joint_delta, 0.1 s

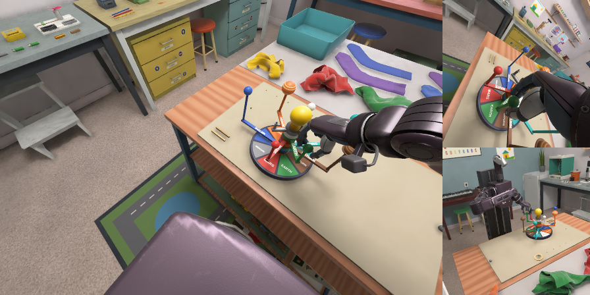R joints 89 42 -80 130 77 -66 33, 396 -1 175, 0 0 -100, 53 85 0, 26, tips 12 19 105, 20 58 106, 5 59 106, -9 35 48, -19 35 43. Torso joints 557. Base. Camera 107 39 508, 43 32 -85, 59 -80 0

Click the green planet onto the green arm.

R500500500500500500500502t500499500i500502500m500502500r500499505l500499503
